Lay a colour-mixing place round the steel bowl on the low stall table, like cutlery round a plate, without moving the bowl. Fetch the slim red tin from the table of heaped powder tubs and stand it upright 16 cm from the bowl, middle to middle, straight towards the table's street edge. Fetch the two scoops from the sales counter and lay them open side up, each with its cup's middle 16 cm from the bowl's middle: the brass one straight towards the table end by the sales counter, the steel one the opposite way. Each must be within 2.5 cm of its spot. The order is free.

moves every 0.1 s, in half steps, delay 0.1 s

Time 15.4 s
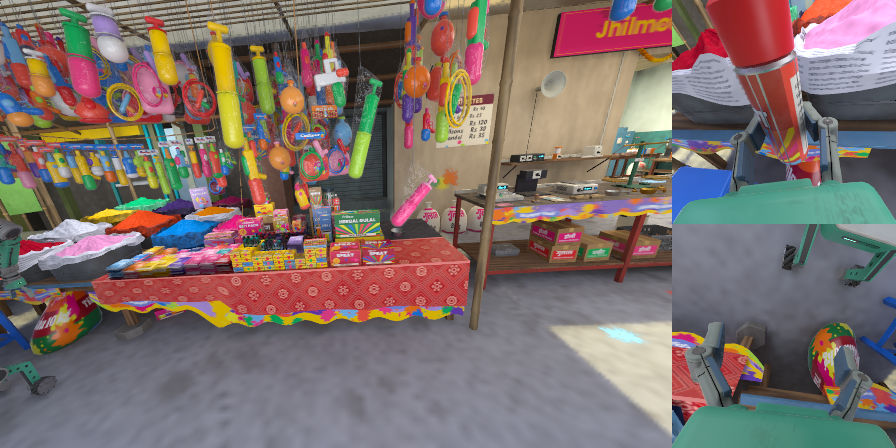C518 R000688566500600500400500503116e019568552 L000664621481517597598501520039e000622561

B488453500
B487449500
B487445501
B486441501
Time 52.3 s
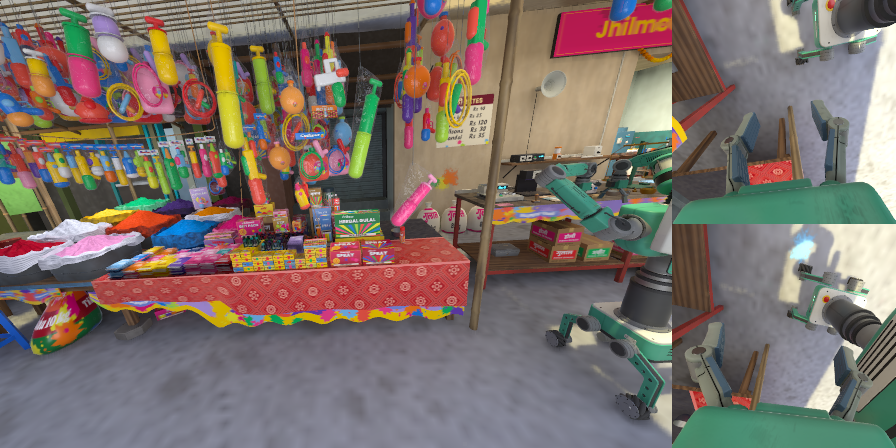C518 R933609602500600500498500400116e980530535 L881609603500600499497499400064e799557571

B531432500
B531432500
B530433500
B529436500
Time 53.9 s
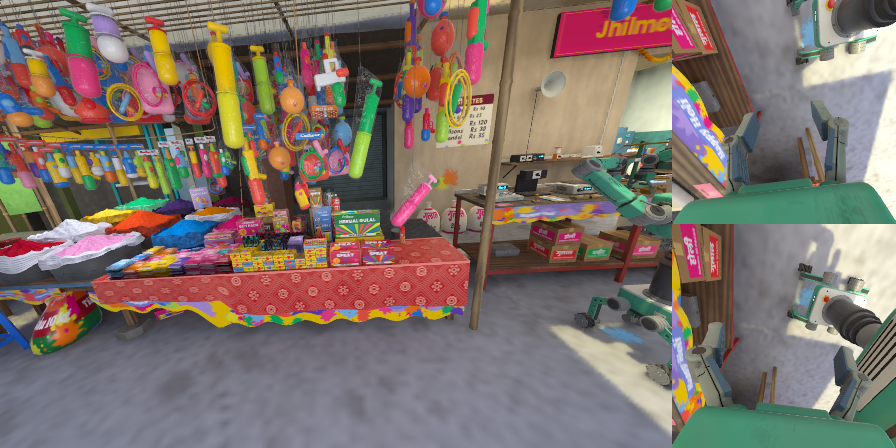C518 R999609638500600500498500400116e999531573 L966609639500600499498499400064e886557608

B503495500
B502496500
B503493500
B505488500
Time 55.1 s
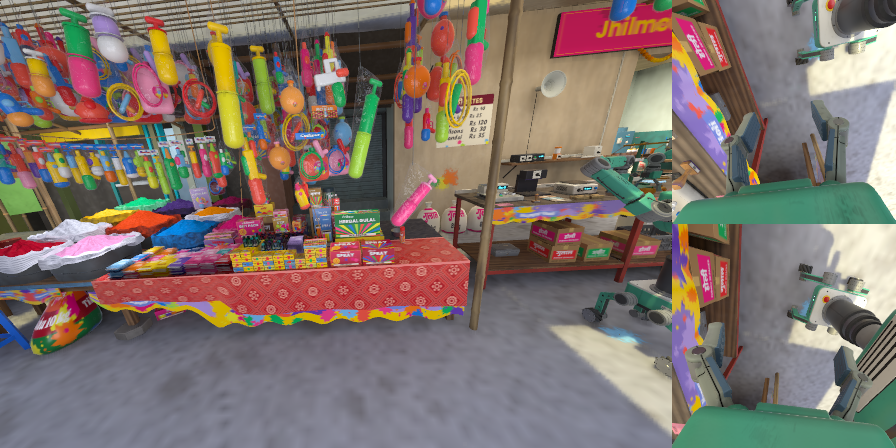C518 R999609650500600500498500400116e999530584 L994609651500600499497499400064e913557620

B526444500
B527440500
B528437500
B530435500
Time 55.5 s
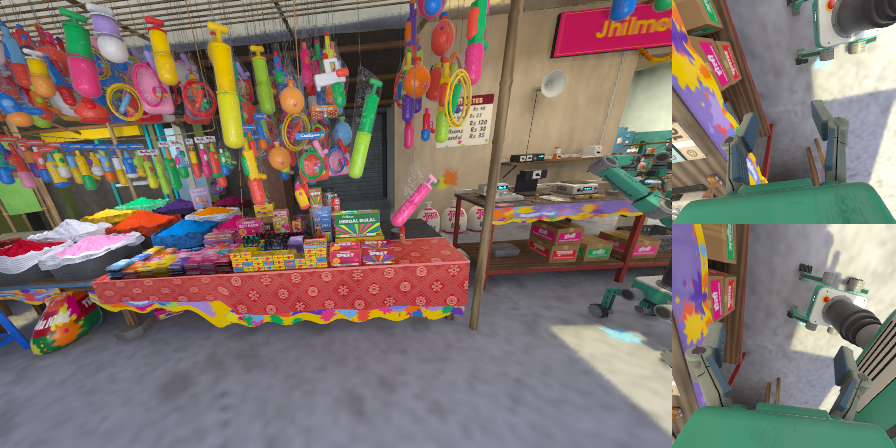C518 R999609660500600500498500400116e999530594 L999609661500600499497499400064e936557630

B531433501
B532432500
B532430500
B532430500
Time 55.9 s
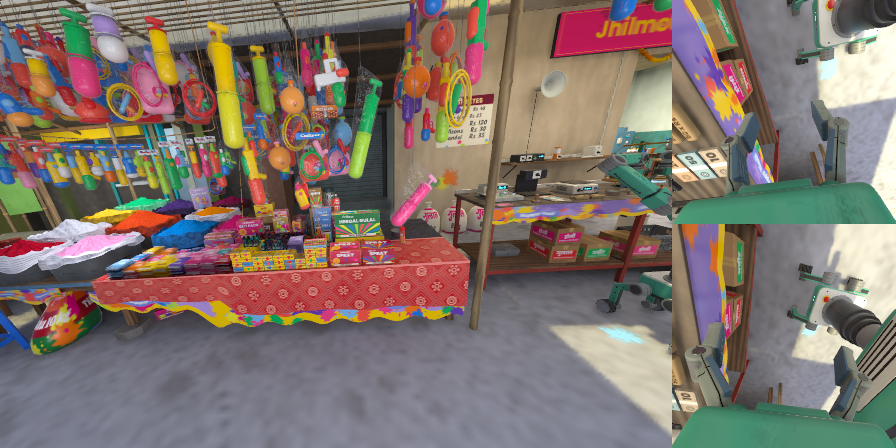C518 R999609673500600500498500400116e999530606 L999609674500600499498499400064e964557642

B532430500
B532431500
B531432500
B531433500
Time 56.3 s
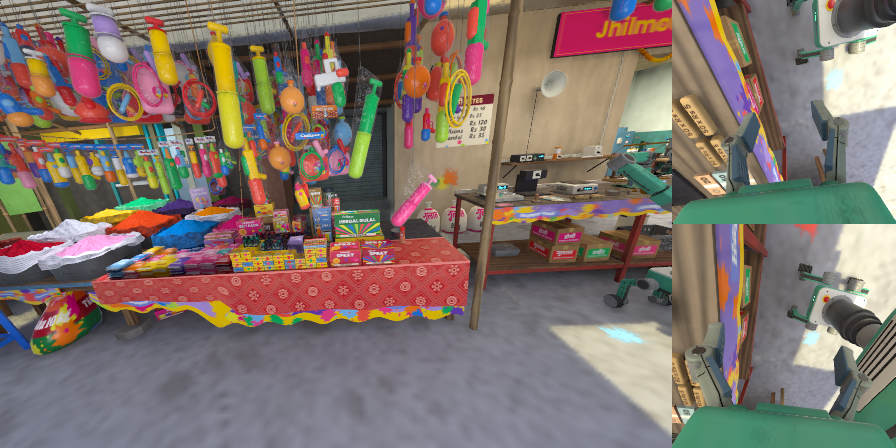C518 R999609685500600500498500400116e999530619 L999609686500600499498499400064e993557654

B530434500
B529437500
B528440500
B526443500
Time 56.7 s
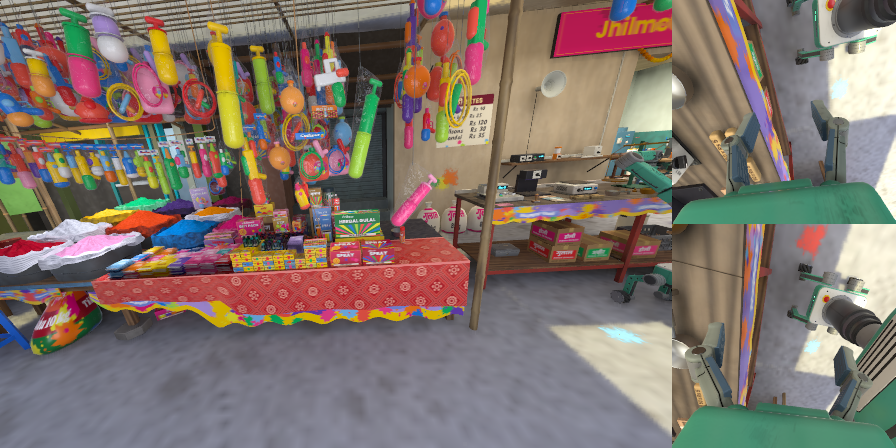C518 R999609697500600500498500400116e999531631 L999609698500600499498499400064e999557666

B524446500
B523451500
B521455500
B519460500
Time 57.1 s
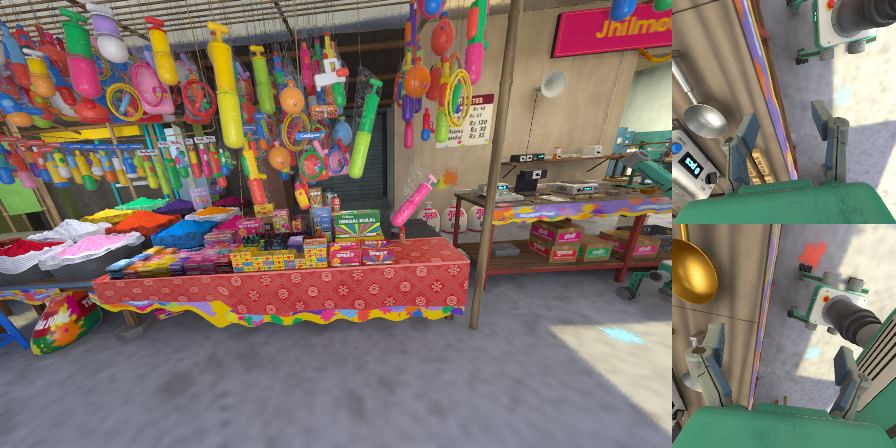C518 R999609706500600500498500400116e999531641 L999609707500600499498499400064e999557676

B516464500
B514470500
B511475501
B509481500
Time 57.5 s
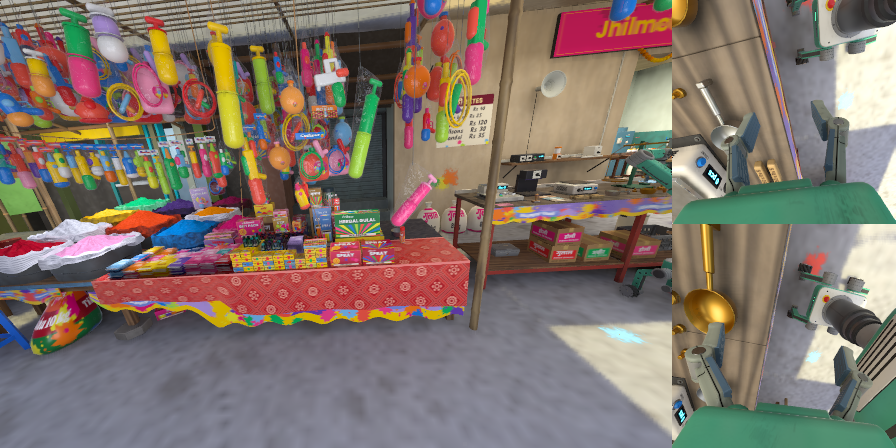C518 R999609712500600500498500400116e999531647 L999609713500600499498499400064e999557683

B506486500
B504492500
hold
hold
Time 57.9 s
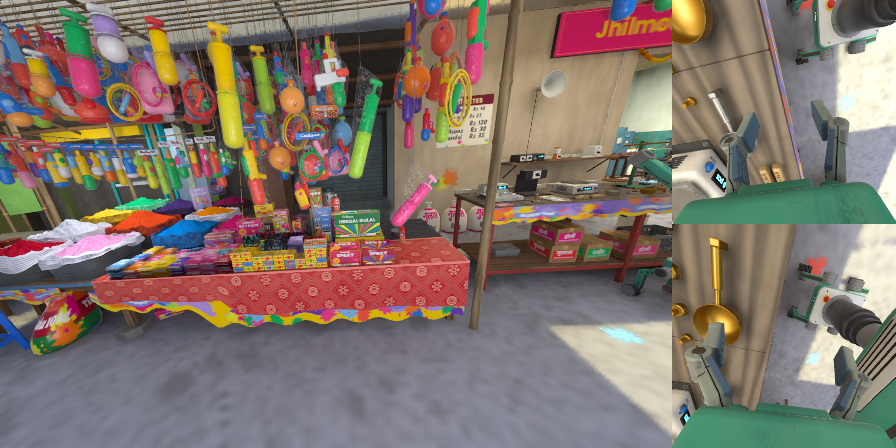C518 R999609715500600500498500400116e999531650 L999609716500600499498499400064e999557685

hold
hold
hold
R506508521500502500490e515512537 L494508526500502500500
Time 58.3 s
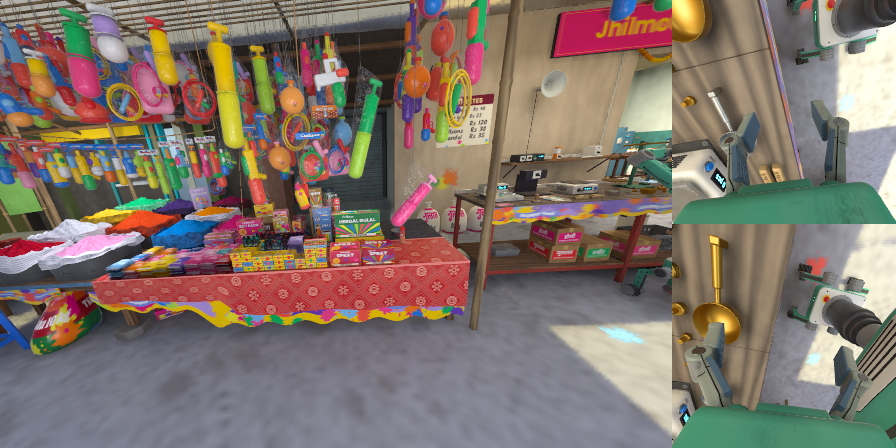C518 R999609715500600500498500400116e999531650 L999609716500600499498499400064e999557685

R510520545500502500479e527522566 L488518555500504500500
R515528561500502500500e519526570 L484526573500506500500
R515526559500504500471 L484526571500508500500
R514522553 L485524565502506500500
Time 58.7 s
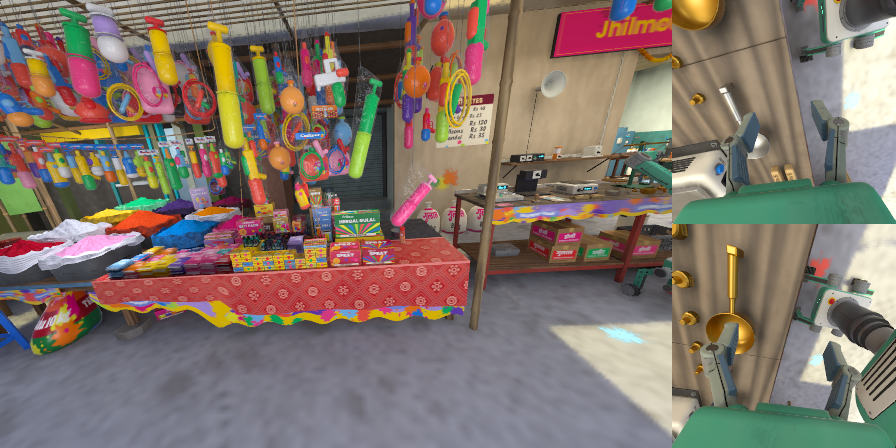C518 R999613725500600499497499400090e999534660 L999613727500600499494499400064e999561689

R514524553502502500489 L485524565502506500500
R515526557502502500500 L485524567502506500500
R515524557502504500489 L485524567502506500500
R514522553 L485524567502506500500
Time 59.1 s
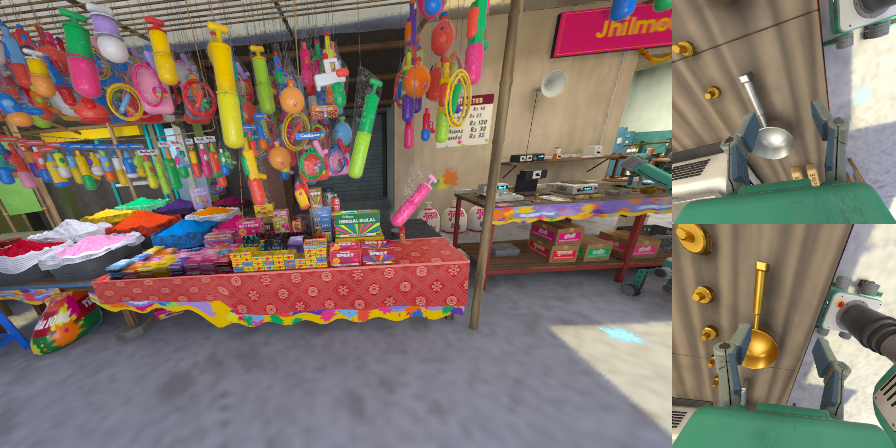C518 R999619737500600500495500400070e999538670 L999619742501600499490499401064e999566694

R512522549 L485522563502506500500
R507514533500502500500 L491512539
R505504510
hold
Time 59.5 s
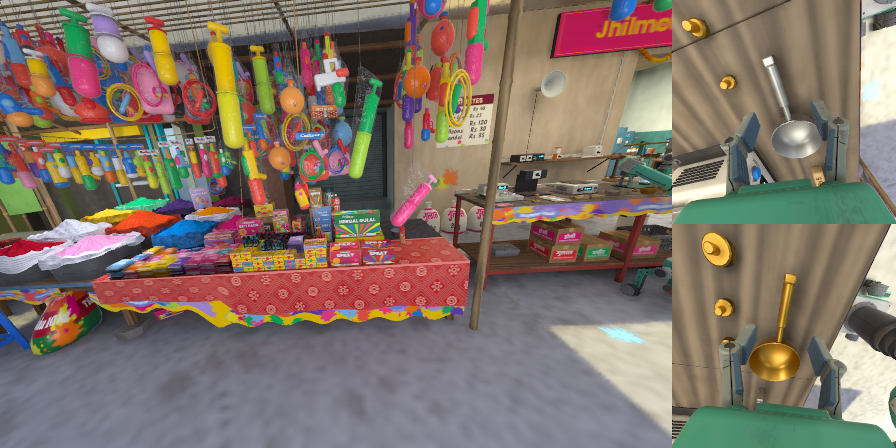C518 R999623746500600499493499400064e999543677 L999623753500600499487499401064e999571699

hold
hold
L502498500
hold
